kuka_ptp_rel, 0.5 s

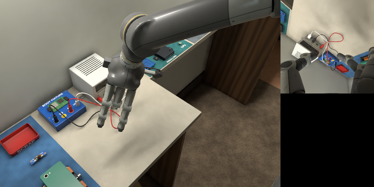R joints 54 45 77 107 132 -61 117, 671 13 155, 38 1 -93, -55 80 -22, 60, tips 0 -43 167, 30 125 157, 0 40 169, -30 125 157. Torso joints 674. Camera 251 394 754, 43 -52 -74, -77 -64 0

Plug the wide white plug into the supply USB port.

PTP_REL {A1 -0.21, A2 -1.16, A3 -0.69, A4 0.67, A5 -0.05, A6 1.67, A7 3.66}
GRIP(60.7)
